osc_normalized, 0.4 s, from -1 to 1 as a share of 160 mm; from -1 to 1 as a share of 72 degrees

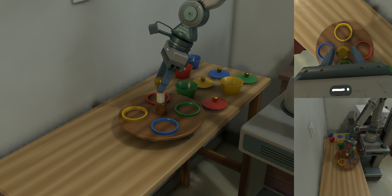R 392 313 151, 28 35 -90, 78 -63 0, 50. Camera -191 932 574, 63 -61 -48, -71 -70 -5

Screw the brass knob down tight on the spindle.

[0.003, -0.001, -0.003, -0.163, 0.132, 0.004, 0.09]
